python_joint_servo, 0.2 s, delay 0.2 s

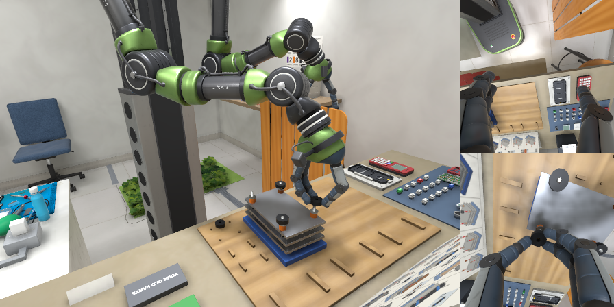R joints -22 16 74 -12 -51 -160, 601 -28 124, 1 2 -100, -99 -11 -1, 16, tips 0 -17 145, 12 18 146, -12 15 146. L joints 8 -17 127 -33 -86 -129, 371 321 221, 0 0 -100, 44 90 0, 126, tips 0 75 145, 12 -74 147, -12 -74 147. Torso joints 840. Base. Camera 857 -473 429, -71 60 -37, 66 75 -7
right.servo_j([-0.383, 0.279, 1.299, -0.210, -0.894, -2.793])
right.gripper.move(0.016)
right.move_thumb(0.000, -0.017, 0.145)
right.move_index(0.012, 0.018, 0.146)
right.move_middle(-0.012, 0.015, 0.146)
left.servo_j([0.133, -0.298, 2.220, -0.568, -1.496, -2.247])
left.gripper.move(0.126)
left.move_thumb(0.000, 0.075, 0.145)
left.move_index(0.012, -0.074, 0.147)
left.move_middle(-0.012, -0.074, 0.147)
torso.move(0.840)
base.move(0.000, 0.000, 0.000)

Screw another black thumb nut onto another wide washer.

right.servo_j([-0.386, 0.281, 1.291, -0.212, -0.891, -2.789])
right.gripper.move(0.001)
right.move_thumb(0.000, -0.012, 0.143)
right.move_index(0.012, 0.014, 0.145)
right.move_middle(-0.012, 0.011, 0.145)
left.servo_j([0.133, -0.296, 2.220, -0.568, -1.497, -2.248])
